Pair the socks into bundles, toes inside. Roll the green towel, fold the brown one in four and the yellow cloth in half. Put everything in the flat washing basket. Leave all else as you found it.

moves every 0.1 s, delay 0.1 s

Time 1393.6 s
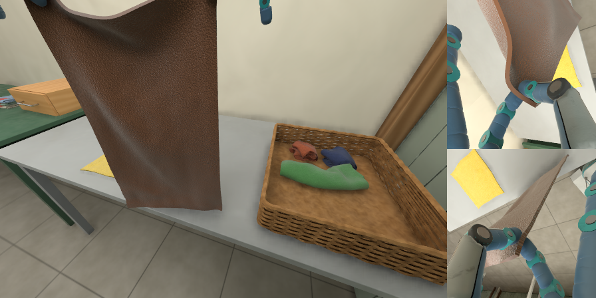C536 R494488324468593519487515402000t500492620i583500619m500503617r425500622e573470295 L433488330525591534503534406000t500506620i576500622m500495620r416500618e366448264 E503535

E533535
E541544
E533535
hold
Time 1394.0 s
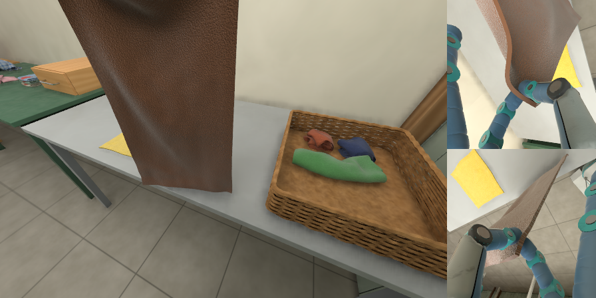C542 R503486325470593522477515404000t500492620i583500619m500503617r425500622e580468288 L444486337528591531493534406000t500506620i576500622m500495620r416500618e370446279 E509542

hold
hold
hold
hold
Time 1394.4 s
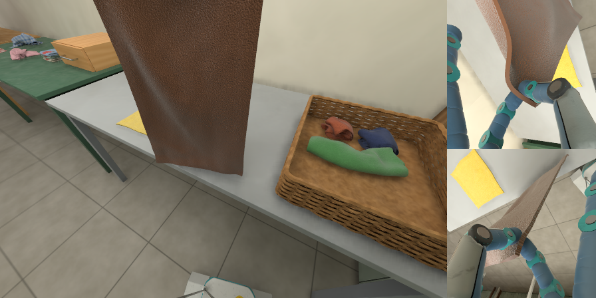C546 R510485325472593524471515406000t500492620i583500619m500503617r425500622e583467284 L451485341530591530487535407000t500506620i576500622m500495620r416500618e374445288 E513546

hold
hold
hold
hold
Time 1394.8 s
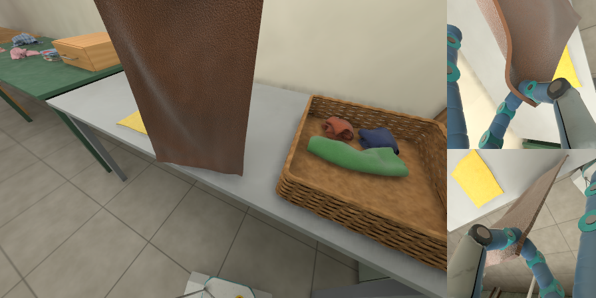C546 R510485325472593524471515406000t500492620i583500619m500503617r425500622e583467284 L451485341530591530487535407000t500506620i576500622m500495620r416500618e374445288 E513546

R501500500503500499500 L499499501502500502500
R503501502505500499500 L499500503503500503500
R504501503505501499500 L499501504504500504500
R504501504505501498500 L500501505504500504500
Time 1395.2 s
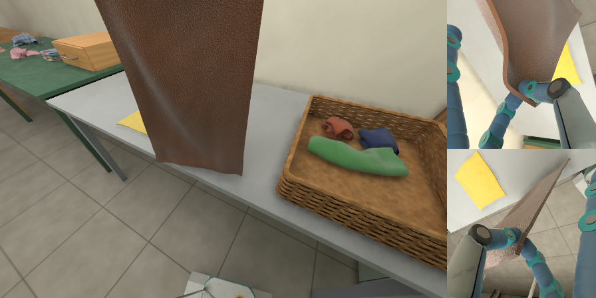C546 R510485326473592527471519406000t500491620i583500619m500503617r425500622e584467283 L451485342528591532486536408000t500506620i576500622m500495620r416500618e374445288 E513546

R503503505504500498500 L500502506503500503500
R503504507503500499500 L500503507502500502500
R503505508503501499500 L501505508502500502500
R503505508503501499500 L502506509503500502500
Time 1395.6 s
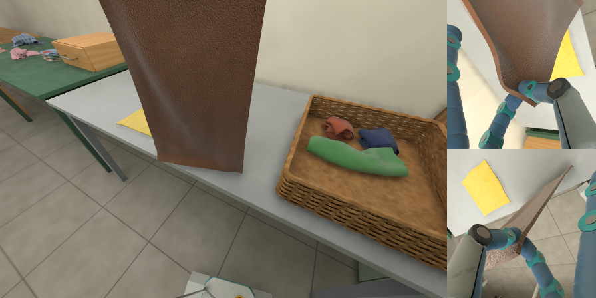C546 R512487329475591533470526408000t500491620i583500619m500503617r425500622e586468283 L451487346524590536485540410000t500506620i576500622m500495620r416500618e376446291 E513546

R503506509503501499500 L503506509503500502500
R504506510503500499500 L503506510503500502500
R504507510503500499500 L503507510503500502500
R504507510503501499500 L503507510502500502500
